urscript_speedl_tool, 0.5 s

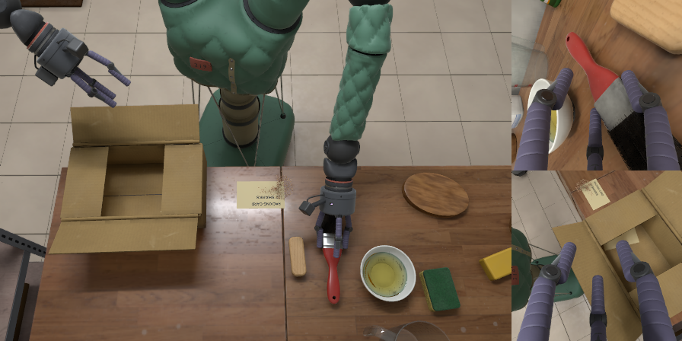R -288 715 468, 67 69 -28, -7 -32 -94, 50. L 196 972 199, -3 57 -82, -86 41 32, 59. Camera 1019, 1 93 38, 100 -1 0

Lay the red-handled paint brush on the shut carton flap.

speedl(in_tool([0.000, 0.000, 0.000, 0.00, 0.00, 0.00]), a=5) # right
rq_move(130) # right
speedl(in_tool([0.025, -0.013, -0.020, 0.00, 0.00, 0.00]), a=5) # left
rq_move(131) # left
